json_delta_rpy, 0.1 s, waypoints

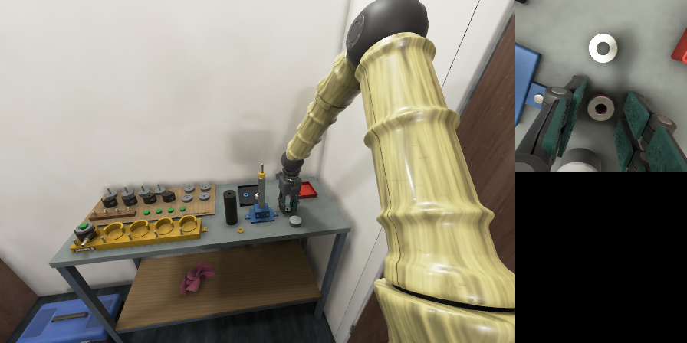R 713 -450 26, 0 0 -100, -14 -99 0, 40. Head -25 31. Camera 133 -39 617, 78 -36 -51, -42 -91 0

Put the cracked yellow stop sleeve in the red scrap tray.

{"arm": {"position": {"x": 1.1, "y": 12.3, "z": 80.4}, "rotation": {"roll": 0.0, "pitch": -0.4, "yaw": 0.0}}, "head": {"pan": 0.2, "tilt": 0.0}}
